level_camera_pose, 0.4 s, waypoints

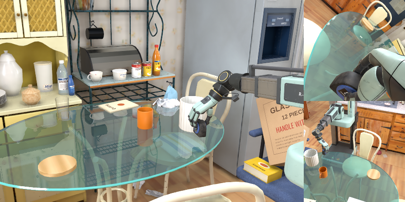R 221 509 1229, -7 99 16, -93 -1 -37, 27, tips 16 26 124, 21 68 125, 4 67 126, -12 65 122. Camera 592, 0 31 95, 100 -1 0
R555627557493599516407499463027t500500500i500500500m500500500r500500500

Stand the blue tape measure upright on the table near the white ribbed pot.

R571633570494598516404499470012t499522493i499488497m500493498r500497499
